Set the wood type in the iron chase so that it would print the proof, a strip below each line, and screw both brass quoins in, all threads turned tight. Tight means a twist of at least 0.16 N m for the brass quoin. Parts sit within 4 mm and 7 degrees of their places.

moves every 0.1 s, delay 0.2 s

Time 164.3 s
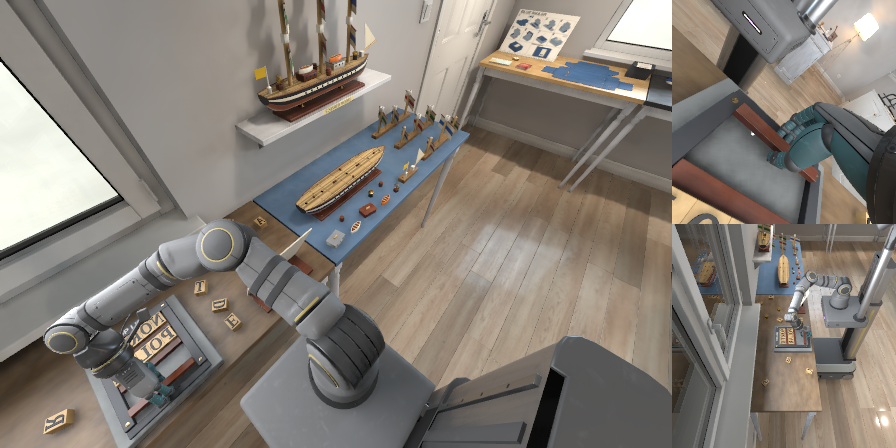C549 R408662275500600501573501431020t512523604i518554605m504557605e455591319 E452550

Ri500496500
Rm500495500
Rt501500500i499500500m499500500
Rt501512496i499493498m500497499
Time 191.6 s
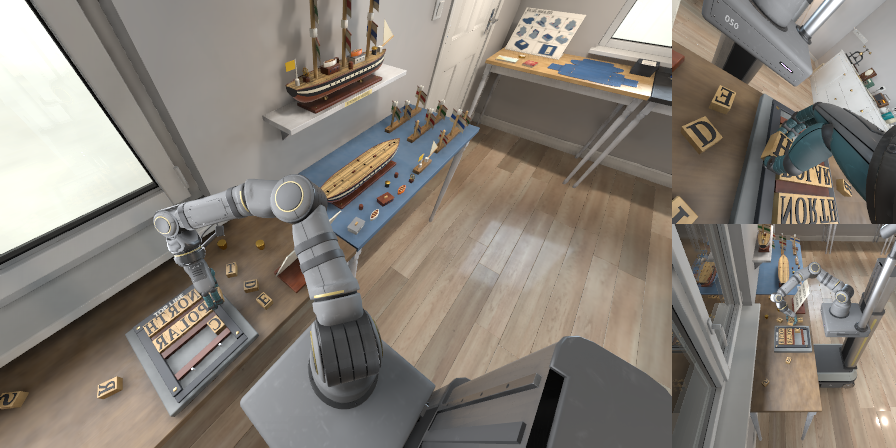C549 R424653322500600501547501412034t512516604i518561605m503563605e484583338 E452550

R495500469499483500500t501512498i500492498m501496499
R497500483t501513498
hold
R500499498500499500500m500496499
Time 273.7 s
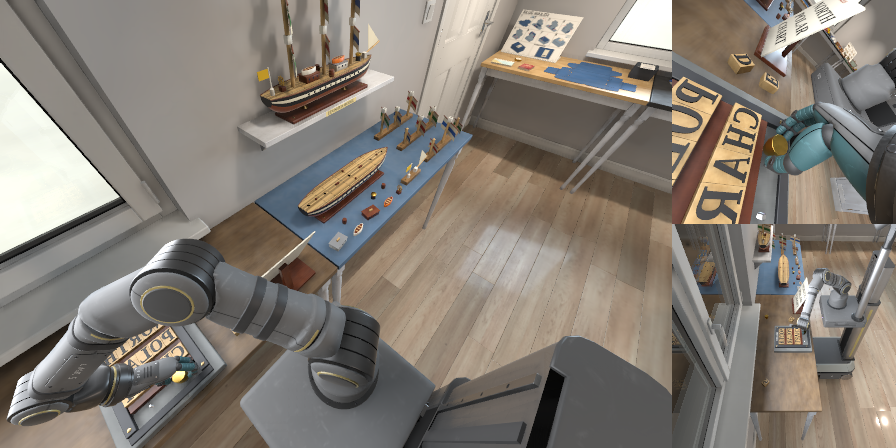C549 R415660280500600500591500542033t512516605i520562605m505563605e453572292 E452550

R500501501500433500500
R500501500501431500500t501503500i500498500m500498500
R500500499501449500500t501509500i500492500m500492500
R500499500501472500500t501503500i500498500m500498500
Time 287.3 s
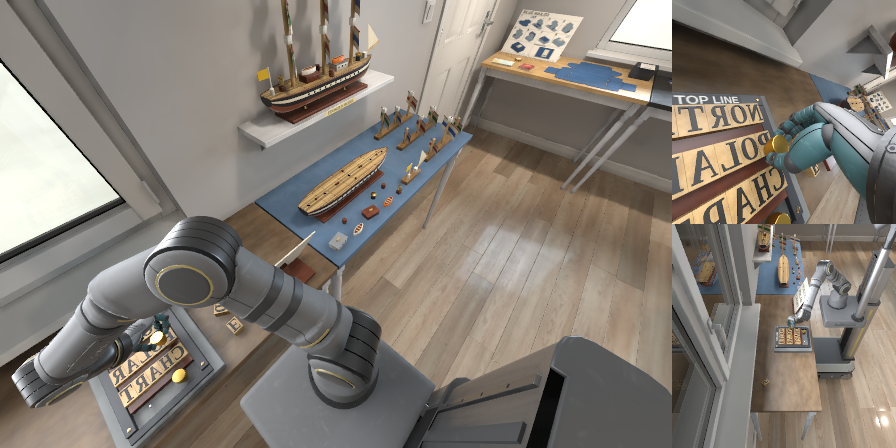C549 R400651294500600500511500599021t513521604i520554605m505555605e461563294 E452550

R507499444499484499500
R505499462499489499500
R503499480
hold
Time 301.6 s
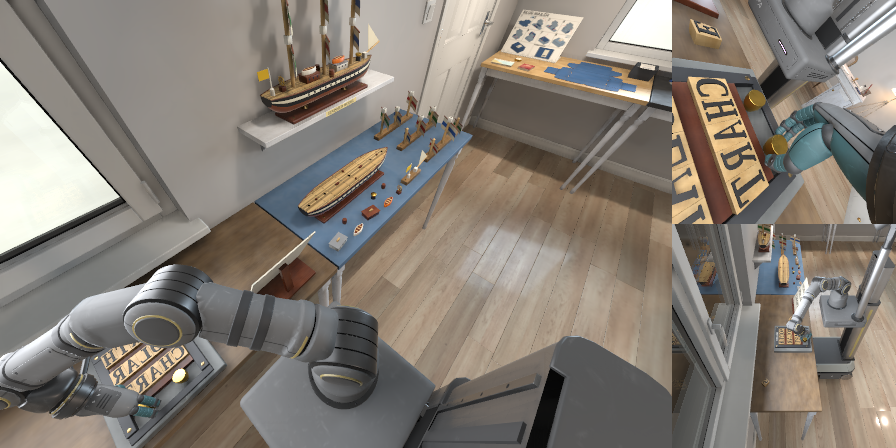C549 R403660267499600499599501485027t513519604i520559605m505558606e447582288 E452550

R500500501500513500500t501508498i499497499m500495498
R500500501500543500500t501518495i499491498m500490496
R500500501499563500500t502525490i498488496m499487494e506490525
R500500501499571500500t503523491i499489497
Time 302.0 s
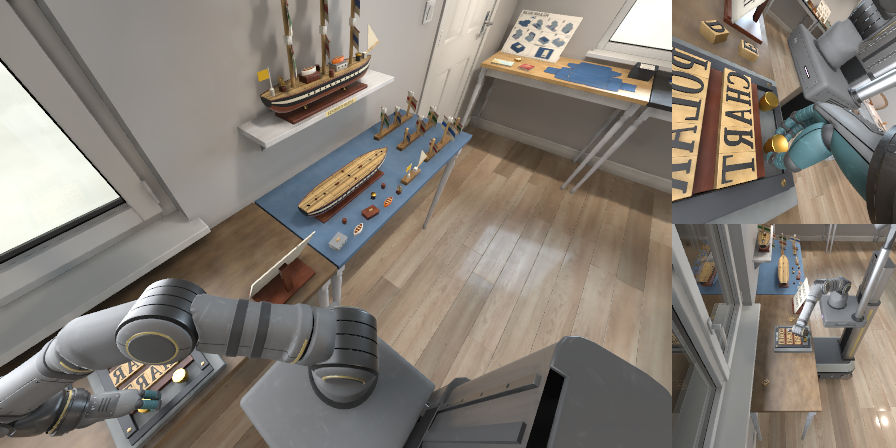C549 R403660267500600500600500507022t513522604i520558605m505557606e446584284 E452550

R500499501499574500500i498488497m499486495
R500499500499575499500t503522492i499489497
R500499500499574499500t501515496i499492498m500490497
R500499500499574499500t500513496i499493498m501492497
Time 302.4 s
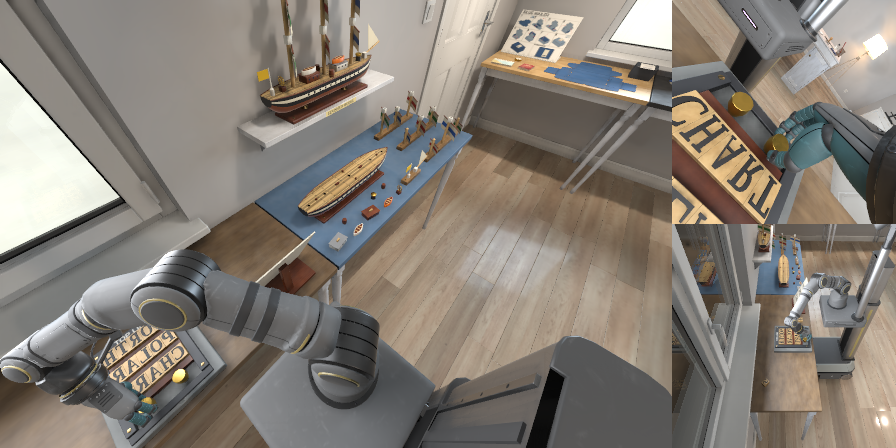C549 R403660266499600500575501434020t514524604i520557605m504556605e449579292 E452550

R500499500499573500500t499513497i499494499e536461508
R500499501499571500500m500493498
R500499501500568500500t500515496
R500500501500564500500t500515496i499496499m499494498
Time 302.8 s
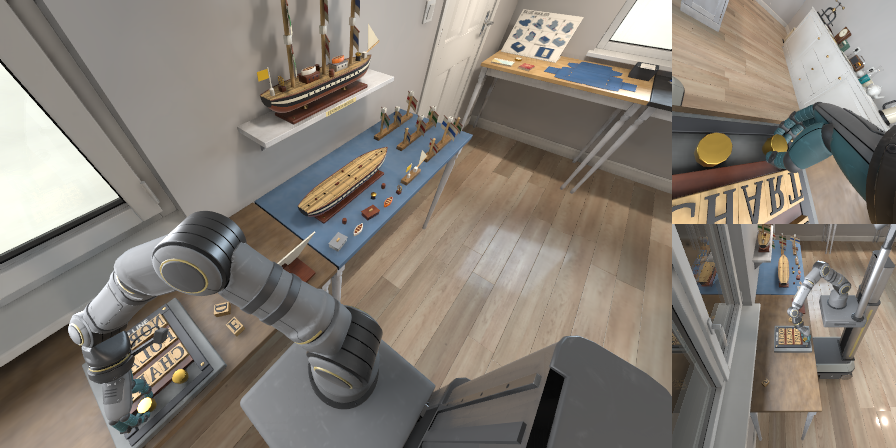C549 R403660266500600499501499400021t513521604i520555605m506555605e459567299 E452550

R500500501500560500500t501513496i499497499m500495498
R500500501499555500500t501511497i499498499m500496498
R500501501500547500500t501510498m500497499
R501502501500539499500
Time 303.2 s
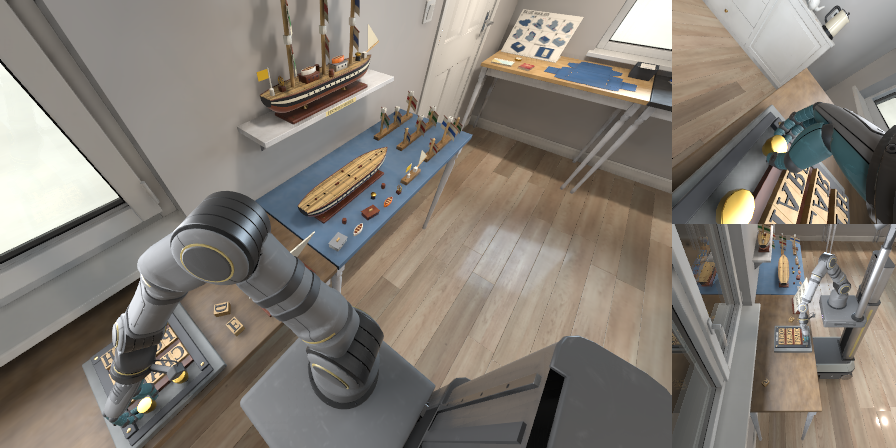C549 R403660266499600499434499425021t512521604i520555605m505555605e470557298 E452550

R501501501501534499500t502515496i499496499m500495498
R500500501500541499500t503515496m500494498
R499499500500552500500i499494499m500492497
R498499500499563501500t503515496i499492498m500490497
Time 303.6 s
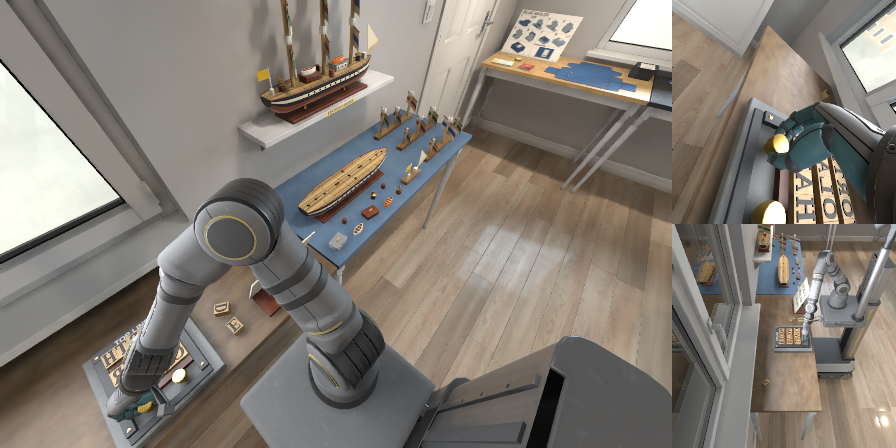C549 R403660266501600500407501463021t511523604i520557605m505556605e474557304 E452550

R498499500500569502500e472513482
R498499500500572501500t502516495m499491497
R499499499500573501500t502515496i499494499m499493498
R499499499500573500500t502515496i499495499m500494498
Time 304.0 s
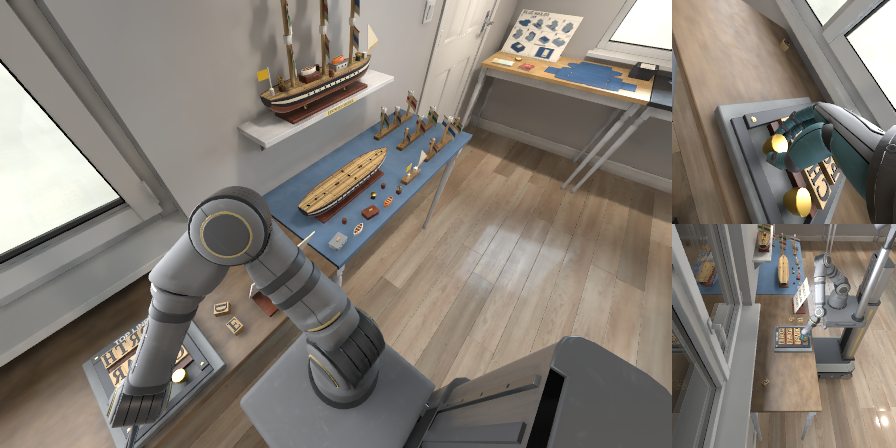C549 R403660267500600499405500532020t512522604i520556605m506555605e469560306 E452550

R499500500500573500500t502514496i499496499m500495498
R499500500500573500500t502513497m500495498e465535474
R499500500500573500500t503512497i499497499m500496498
R499500500500573499500t503511497
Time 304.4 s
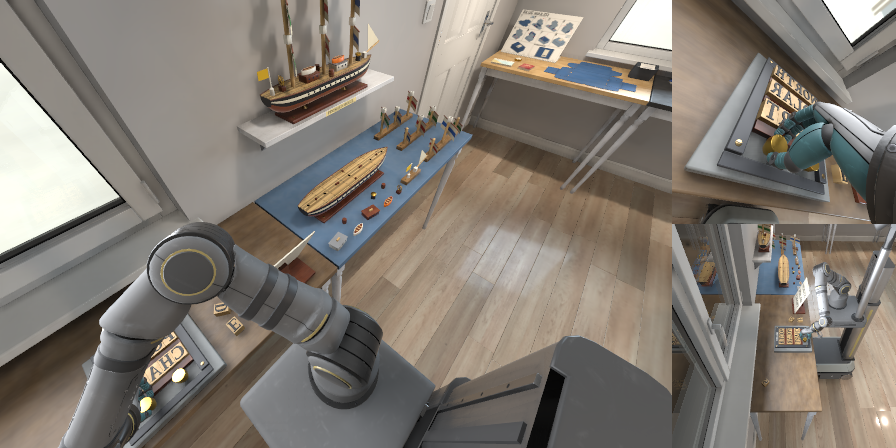C549 R403660267500600499460501592021t512522604i520556605m505555605e458568297 E452550

R499500500500573499500
R498500500500573499500t503513497
R498500501500573500500t503514496i499495499m500495498
R498500501500573500500t502515496m500494498
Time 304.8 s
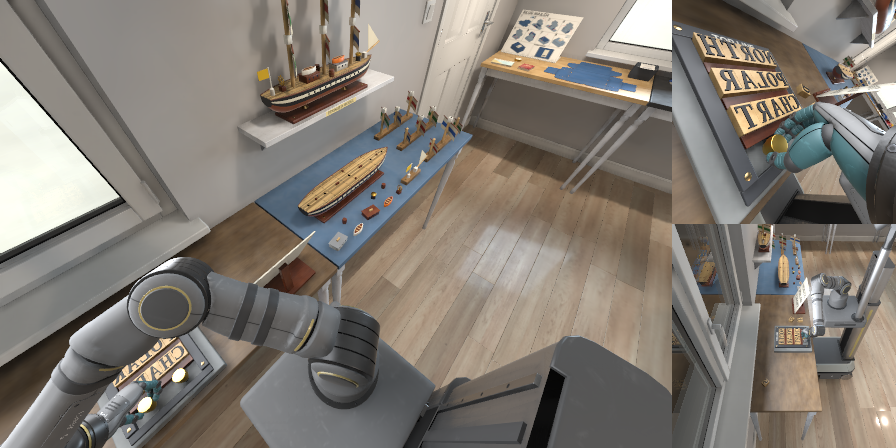C549 R403660266500600499541501591021t512522604i520556605m505555605e449579290 E452550

R499500501500573500500t502513496e493525515
R499500502500557500500t501506498i500498499m500497499
R499499502500535500500t500499500i500501500m500501500
hold
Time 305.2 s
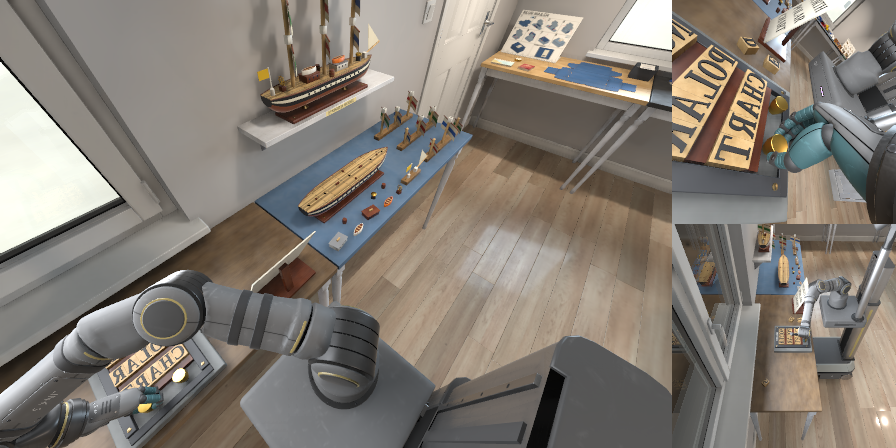C549 R403660266500600500595500532021t512522604i520556605m505555605e445588291 E452550

Rt501499500i500502500m500502500
Rt501498500i500503500m500502500
Rt501496500i500504500m500504500
Ri500503500
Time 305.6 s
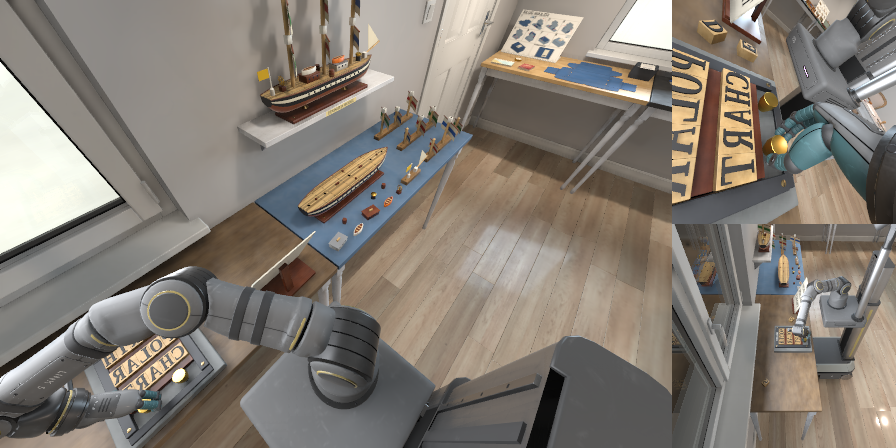C549 R403660266500600500599500512025t512520604i520558605m505557606e445591294 E452550

Rm500504500
Rt500499500m500502500
Ri500501500e501495495
Re501490489
Re502487484
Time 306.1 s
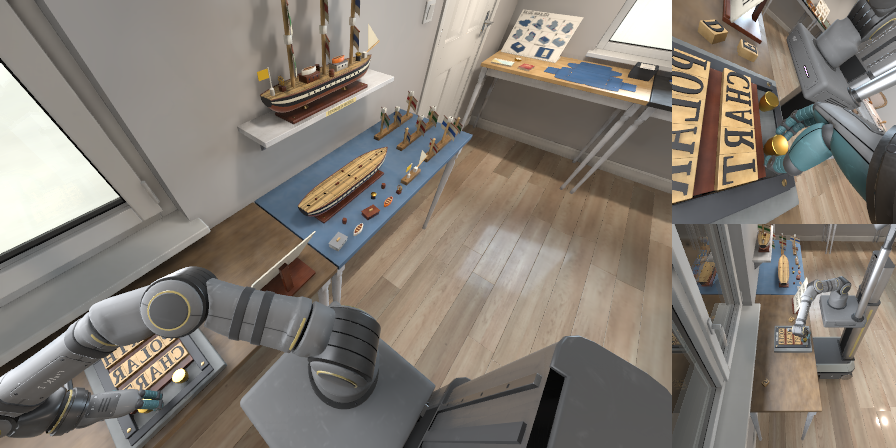C549 R403660266500600500599500512033t513516604i520561605m506562606e445591294 E452550

R500499500500494500500
R500497500500474500500
R500496501500451500500
R501496500500433500500e508477483
